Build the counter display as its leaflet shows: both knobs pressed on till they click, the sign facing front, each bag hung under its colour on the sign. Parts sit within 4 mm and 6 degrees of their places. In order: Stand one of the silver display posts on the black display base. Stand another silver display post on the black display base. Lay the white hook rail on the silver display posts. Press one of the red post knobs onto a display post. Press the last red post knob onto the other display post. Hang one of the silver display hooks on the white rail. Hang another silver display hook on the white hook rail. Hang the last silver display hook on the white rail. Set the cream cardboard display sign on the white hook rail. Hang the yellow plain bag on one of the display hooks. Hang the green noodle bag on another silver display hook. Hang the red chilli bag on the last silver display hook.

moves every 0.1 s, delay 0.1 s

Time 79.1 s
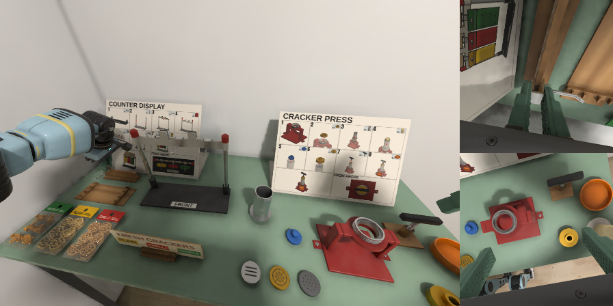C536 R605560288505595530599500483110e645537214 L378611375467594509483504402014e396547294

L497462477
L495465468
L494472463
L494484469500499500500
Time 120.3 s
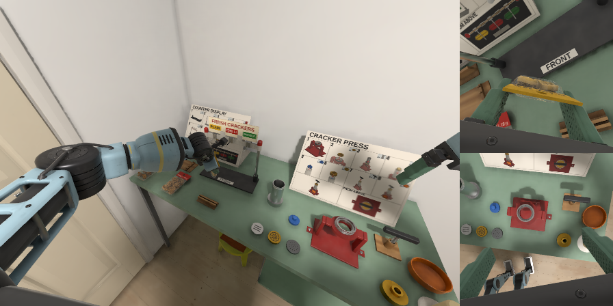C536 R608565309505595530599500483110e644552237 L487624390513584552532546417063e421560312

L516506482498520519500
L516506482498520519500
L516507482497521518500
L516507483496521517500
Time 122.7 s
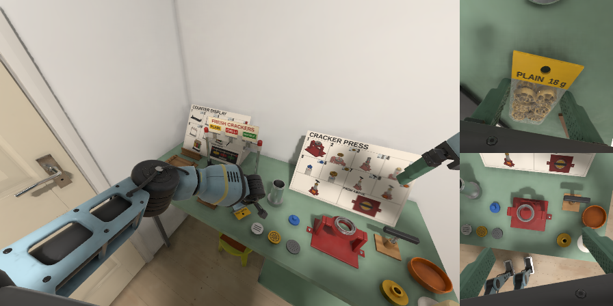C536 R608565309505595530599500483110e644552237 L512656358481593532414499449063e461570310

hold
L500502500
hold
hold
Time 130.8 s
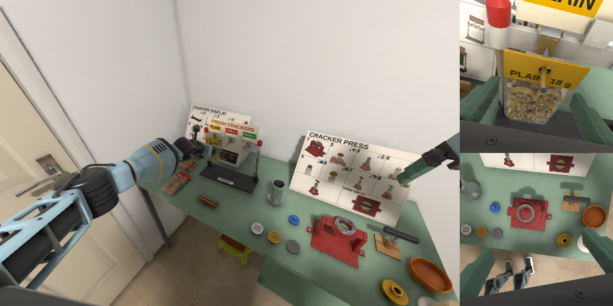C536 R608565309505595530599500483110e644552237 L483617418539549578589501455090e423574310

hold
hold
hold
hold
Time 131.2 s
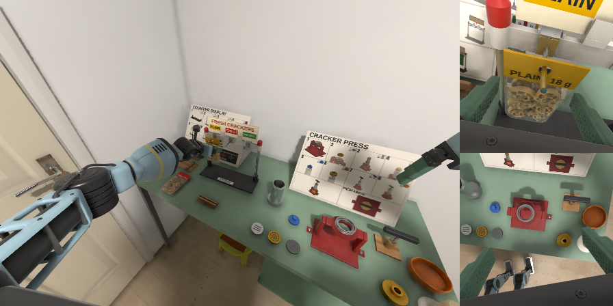C536 R608565309505595530599500483110e644552237 L483617418539549578589501455090e423574310

hold
hold
hold
hold
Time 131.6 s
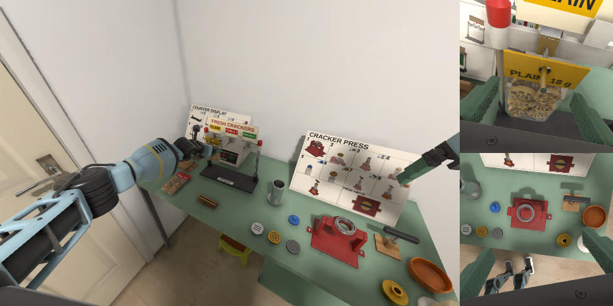C536 R608565309505595530599500483110e644552237 L483617418539549578589501455090e423574310

hold
hold
hold
L498498497
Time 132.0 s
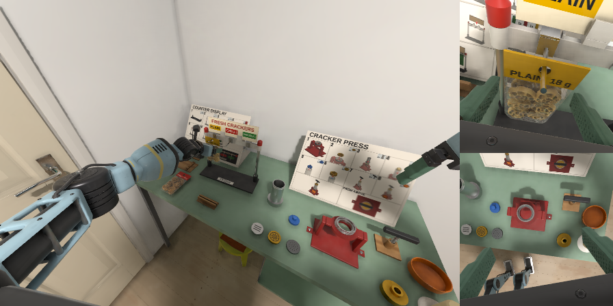C536 R608565309505595530599500483110e644552237 L483617418539549578589501455090e423574310

L496495493
L490492486498499500500
L484490480495499501504
L473490474491499503500e463484491
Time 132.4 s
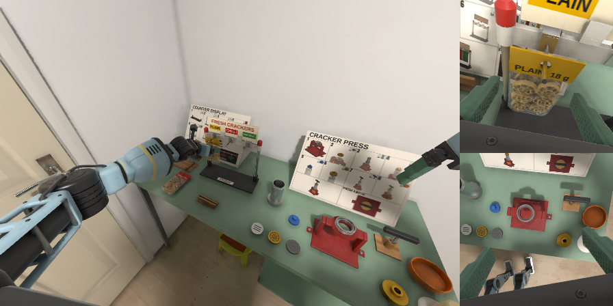C536 R608565309505595530599500483110e644552237 L480614414538551577590500455090e418574308

L464490470487499504500e460477490
L457491468483498504500
L454494467480498505500
L452496468479497506500
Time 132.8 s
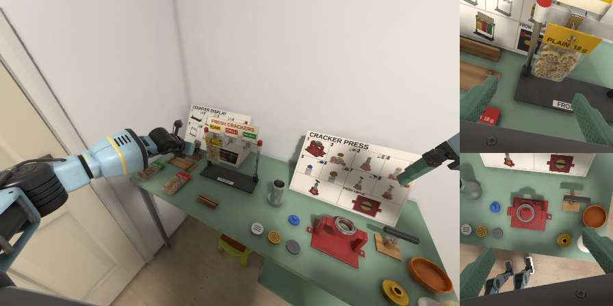C536 R608565308505595530599500483110e644552237 L463610401532568566591496459094e401566304

L451499469479497507500
L451503471479497507500
L455506475479496507500
L466508481483497506500
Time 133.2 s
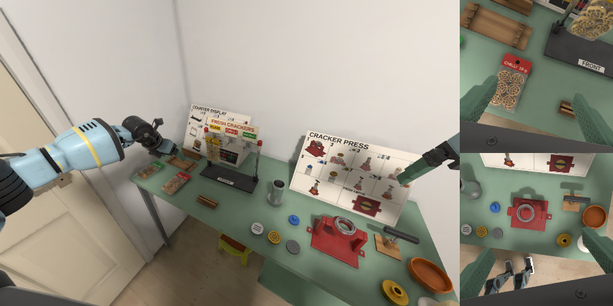C536 R608565308505595530599500483110e644552237 L442610388521588543594494465094e391560298

L478506487488498504500
L489504494493499502500
L497501498
hold
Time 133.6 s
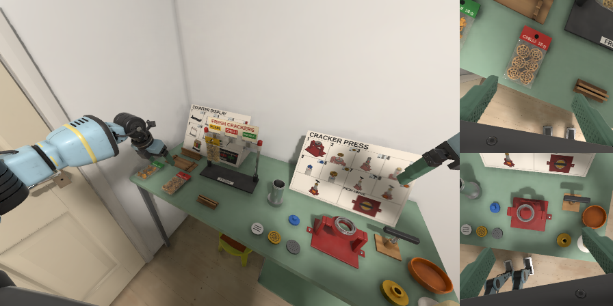C536 R608565308505595530599500483110e644552237 L433613383516594530595494468094e390558298

L500500500
hold
B502503498
B504507494
B507512489
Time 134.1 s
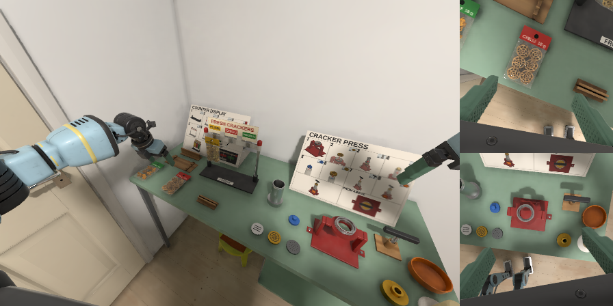C536 R608565308505595530599500483110e644552238 L433612383516594530595494468094e390558297

B511517485
B514521482
B516525479
B518528475
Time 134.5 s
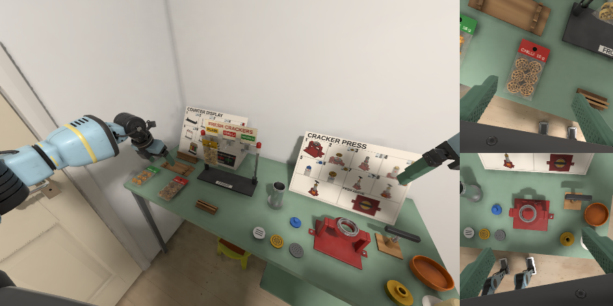C536 R608565308505595530599500483110e645552238 L433612383516594530595494468094e390558296

B520531473
B521533471
B522534470
B523535469
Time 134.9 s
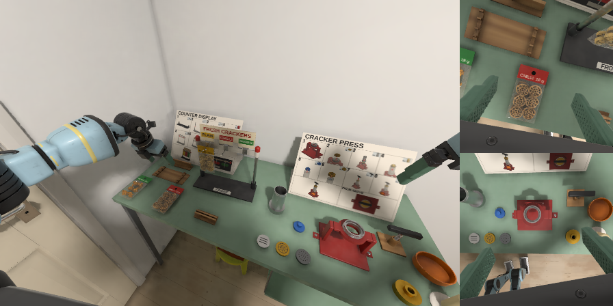C536 R608565308505595530599500483110e646552238 L433612383516594530595494468094e391558295

B523536469
B523535469
B522534470
B521532471
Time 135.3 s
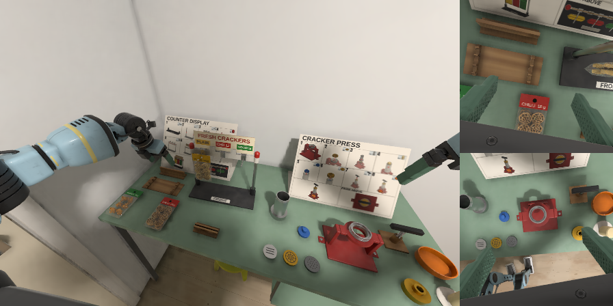C536 R608565308505595530599500483110e645552237 L434613383516594530595494468094e390558298

B519529474
B517526477
B514523480
B512519483
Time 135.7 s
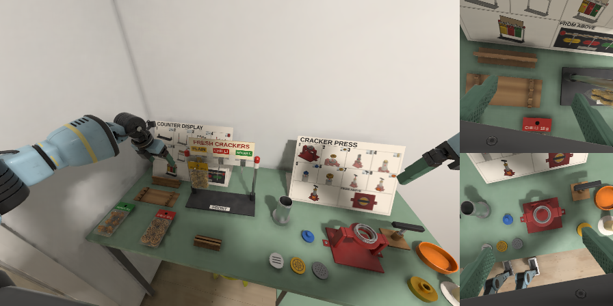C536 R608565308505595530599500483110e644552237 L433613383516594530595494468094e390558297

B509514487
B506509492
B503505496
hold
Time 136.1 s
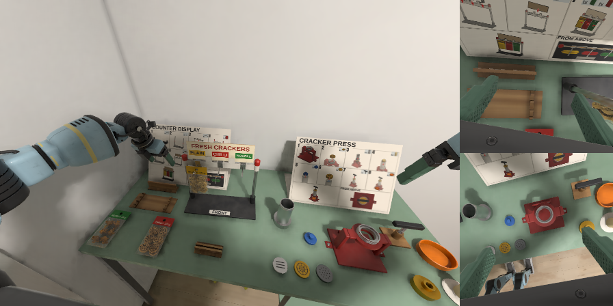C536 R608565308506595530599500483110e645552237 L433613383516594530595494468094e390558297

hold
hold
hold
hold
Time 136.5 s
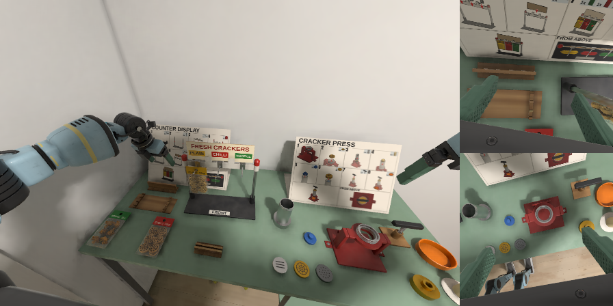C536 R608565308505595530599500483110e644552237 L433612383516594530595494468094e390558298

L492504495496499501500
L483508489492499502500
L471514481487498503500
L461520474482497505500
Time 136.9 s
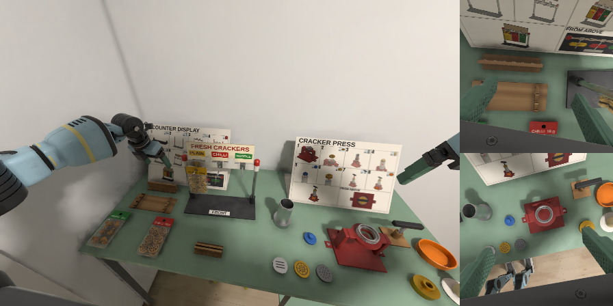C536 R608565308505595530599500483110e644552237 L428615380513597522595494470094e389558297

L454522471480497506500
L452522469480497506500
L452524468480496506500
L453525469481496507500
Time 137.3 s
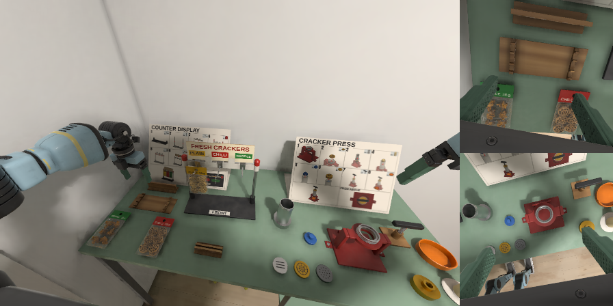C536 R608565308505595530599500483110e644552237 L405626365503599490597495478094e388560296

L457526470482497507500
L463525472484498506500
L473520479488498505500
L483513487492499504500
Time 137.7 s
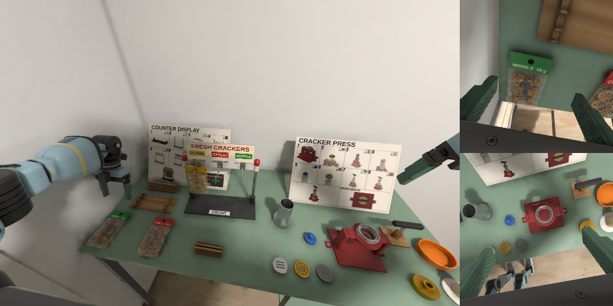C536 R608565308505595530599500483110e644552237 L390636354496595468598498482094e390564297

L492507493
L498502498499500501500
hold
hold
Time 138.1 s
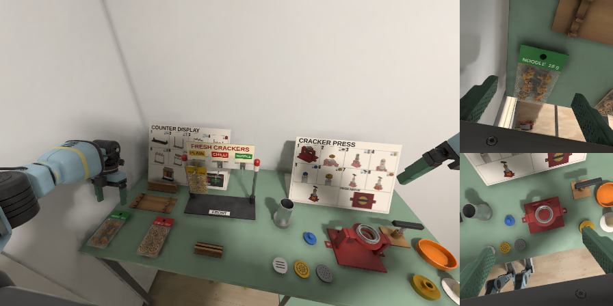C536 R608565308505595530599500483110e644552237 L387638352494593463599500483094e392566298

L500505497
L500512492
L500520485
L499525480
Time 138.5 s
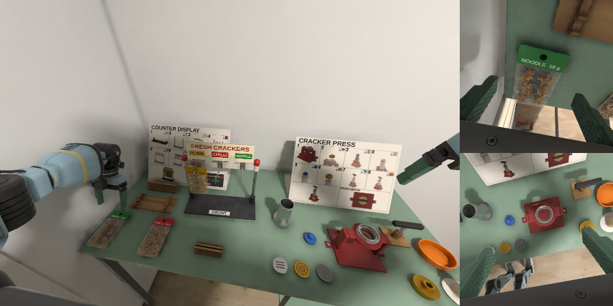C536 R608565308505595530599500483110e644552237 L387642349494593463599500483094e390567296

L498527481500499500500
L499526485
L500522489500500500500
L499517492
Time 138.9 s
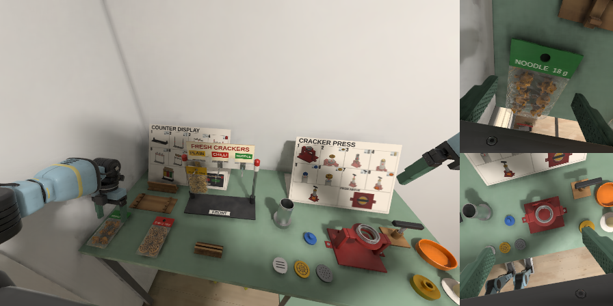C536 R608565308505595530599500483110e644552237 L386655341494593463599500484094e386572291

L498512495
L499507497500500500467
L500503499
hold
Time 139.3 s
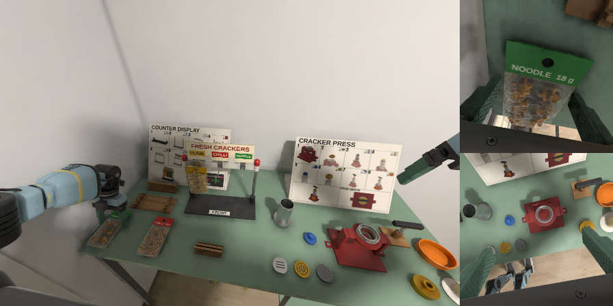C536 R608565308505595530599500483110e644552237 L386658339494593463599500484080e386573290

hold
hold
hold
hold
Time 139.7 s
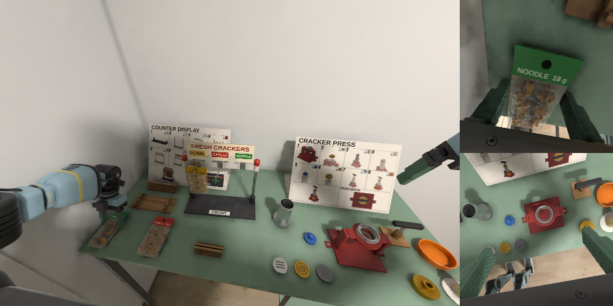C536 R608565308505595530599500483110e644552237 L386658339494593463599500484063e386574290

L500496500
L501492500
L505484500
L513477500
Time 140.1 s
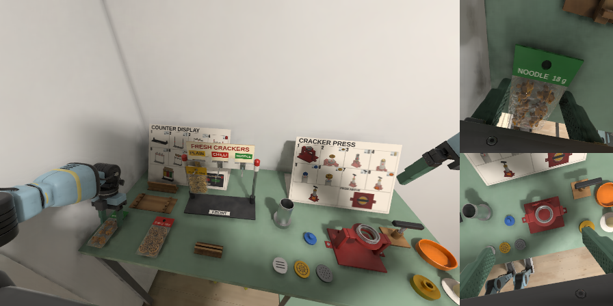C536 R608565308505595530599500483110e644552237 L386656339494593463599500484062e385573290

L527473499
L540473498e497486501
L549473498
L553474498501500500500
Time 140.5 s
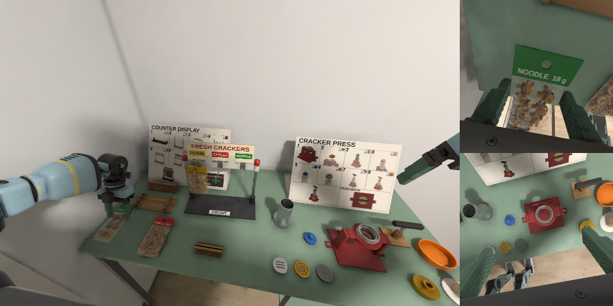C536 R608565308505595530599500483110e644552237 L400644339494593463599500484062e382567289

L555477498504500500500
L555477499508500499500
L555478501514499498500
L555479502520499498500
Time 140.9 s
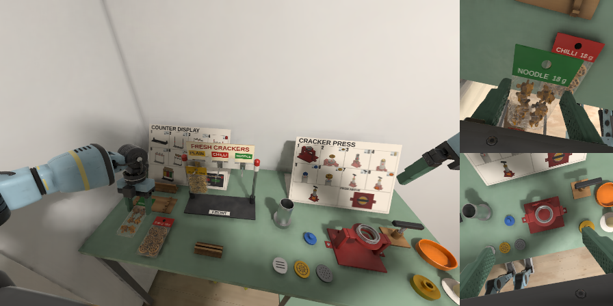C536 R608565308505595530599500483110e644552237 L424633338494596472599501484062e384564291

L556479503523499497500
L557479503523499496500e506493506
L557479504524499496500e511494511
L557479504524499497500
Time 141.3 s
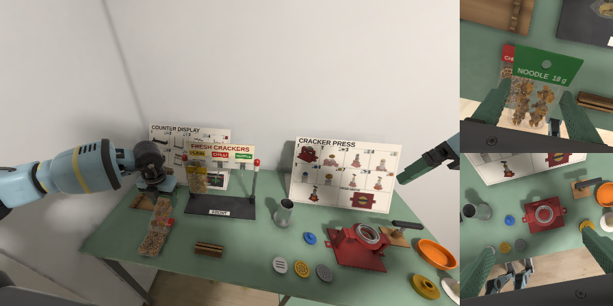C536 R608565309505595530599500483110e644552238 L450624339499600507599502486062e385561293

L558480503524499496500
L558478504526499496500
L558480503527499496500
L559482503527499495500
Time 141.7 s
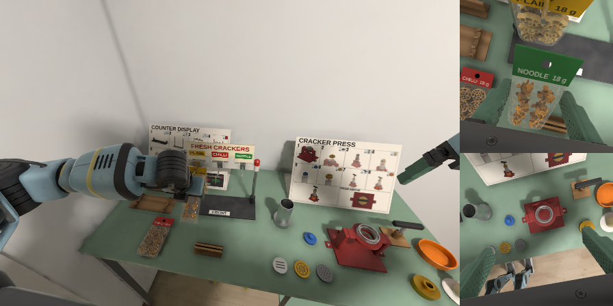C536 R608565308506595530599500483110e644552237 L475615340503590544599502488062e395561301

L560484503525499495500e550508522
L559487503523499496500e556507519
L554496503516500498500e554509514
L547507502508500499500e548511509
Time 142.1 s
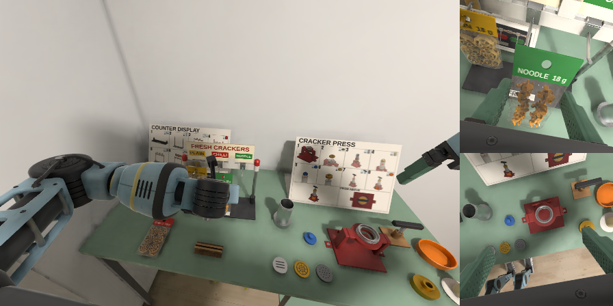C536 R608565309506595530599500483110e644552238 L501609342508568573599500489062e417565311

L533512503503500499500
L519511503
L507507501
hold
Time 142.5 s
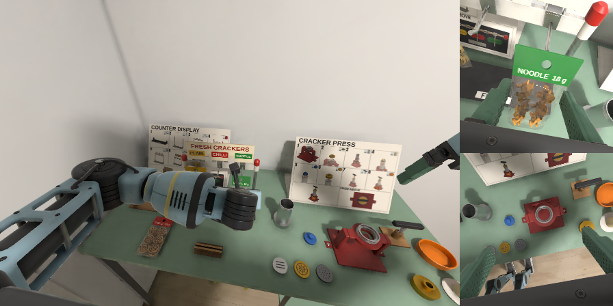C536 R608565308505595530599500483110e644552237 L514613342509565576599499489062e432569313

hold
hold
L500500503
L500501507
L501502511
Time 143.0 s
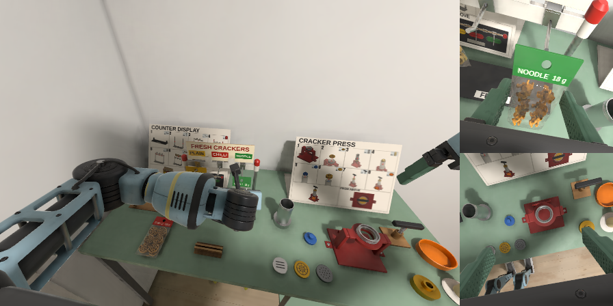C536 R608565308505595530599500483110e644552237 L514613343509565575599499489062e433570313

L501503513501500501500
L501505512
L501506511502500500500
L501505511505500499500
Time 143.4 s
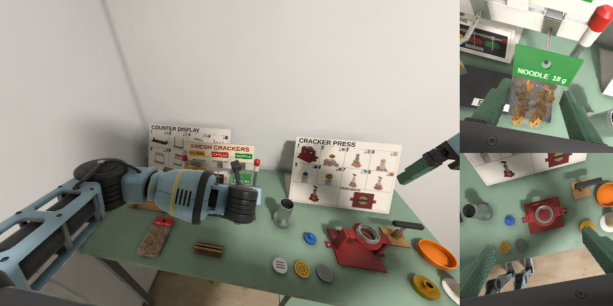C536 R608565308505595530599500483110e644552237 L514615348508564576599500489062e433570313

L501504512507500499500
L501503512508500499500e504495501
L502502513509500499500e507488503
L503500512508500499500e509484504
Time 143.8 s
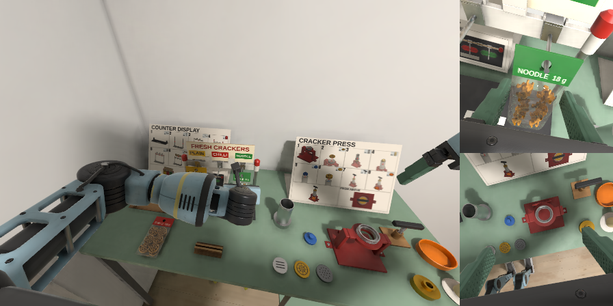C536 R608565308505595530599500483110e644552237 L515617353509557582599500489062e434570313

L502501510507500499500e510482504
L501500507505500499500e508484503
L500501504503500500500e506490502
Le503495501
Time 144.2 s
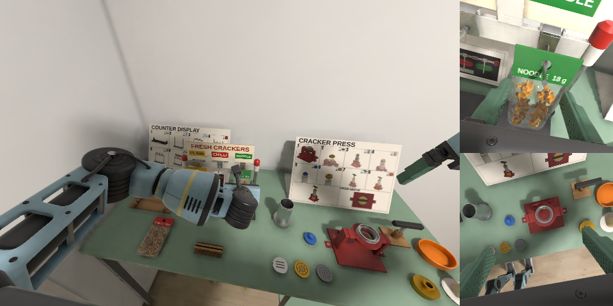C536 R608565308505595530599500483110e644552237 L515617358509548587599500490062e438563314

hold
hold
hold
hold
hold
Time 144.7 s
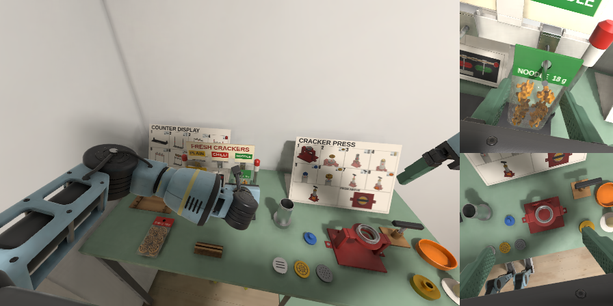C536 R608565308505595530599500483110e644552237 L515618358509547588599500489062e439562314

hold
L500501500
hold
L500501501500500500528
L500501501
hold
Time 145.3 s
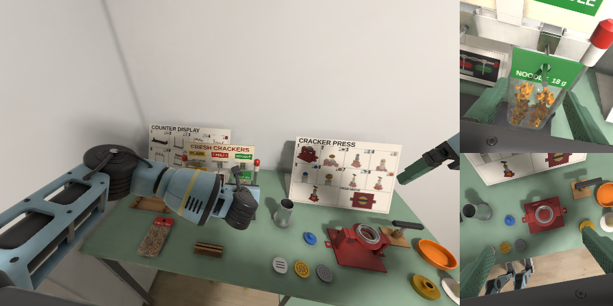C536 R608565308505595530599500483110e644552237 L515618359509547588599500490078e439562314

hold
hold
hold
hold
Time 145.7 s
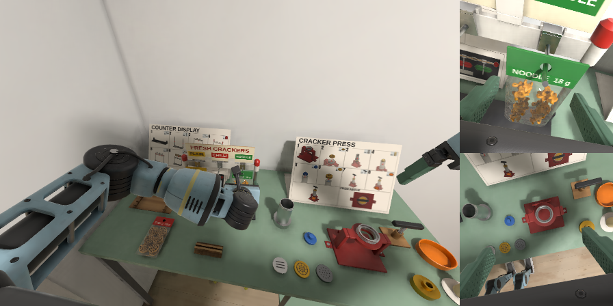C536 R608565308505595530599500483110e644552237 L515618359509547588599500490090e439562314

hold
L499498496e501494501
L498495491e501487502
L491494485496500500500e495481502
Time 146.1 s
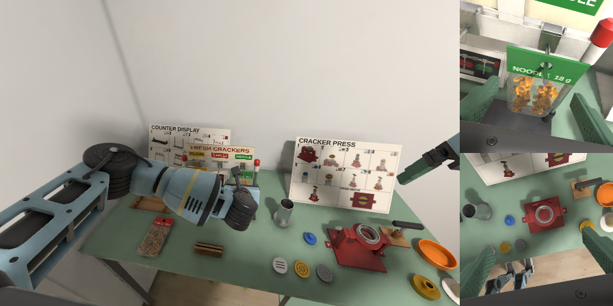C536 R608565308505595530599500483110e644552237 L515617357509547588599500489090e439561314

L481496482490500502504
L464500485482500503500
L450505488476500504500e447481493
L442506492473501504500e442479488
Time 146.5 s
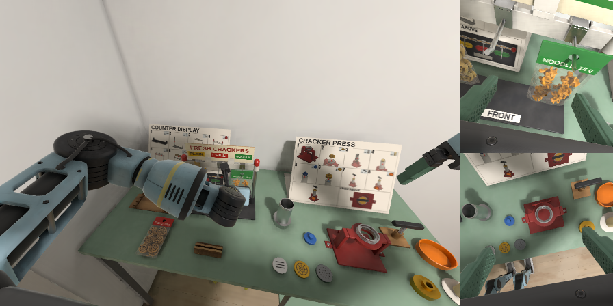C536 R608565308505595530599500483110e644552237 L503617350507564577599501489094e430554315

L440507494473501503500e442482483
L438508495474501503500e446487479
L438507497474501504500e452489477
L438510498473500504500e462494479
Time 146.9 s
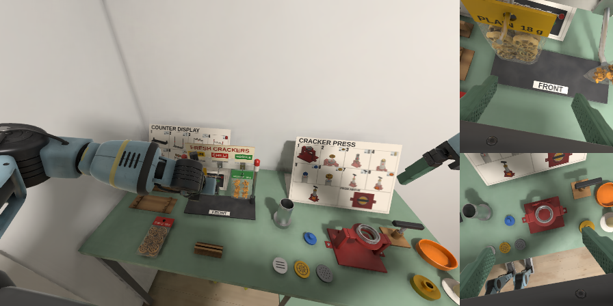C536 R608565308505595530599500483110e644552237 L477620348504588546599502487094e406546307

L439513498473500504500e471499482
L441516497472501503500
L444520497470501503500
L452527495468501504500
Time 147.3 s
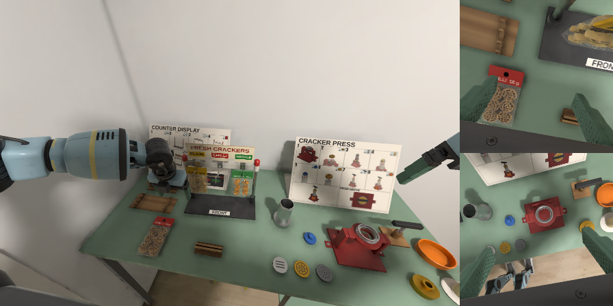C536 R608565309505595530599500483110e644552237 L450626347499600507599502486094e392546300

L464529494469501504500
L479525494476501502500
L489518495485501501500
L495509497493501501500
